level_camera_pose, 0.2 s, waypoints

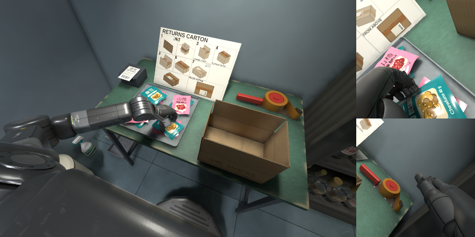R 496 359 180, 3 96 28, 12 -28 95, 30, tips 56 104 75, 27 144 97, 4 154 102, -17 145 98, -40 123 85. L -51 609 407, 5 100 -5, -60 -1 -80, 65, tips 15 -7 124, 21 -87 125, 4 -87 125, -12 -87 122, -28 -90 109. Base. Head 22 53. Camera 1400, -1 81 59, 100 1 0
R624590295503596528512472595030t500500500i500500500m500500500r500500500l500500500 L487652352505600495440499420065t500500500i500500500m500500500r500500500l500500500 B500500500 E500500

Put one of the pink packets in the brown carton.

R624590295504596528512472595030 L487653352r500499500l500499500
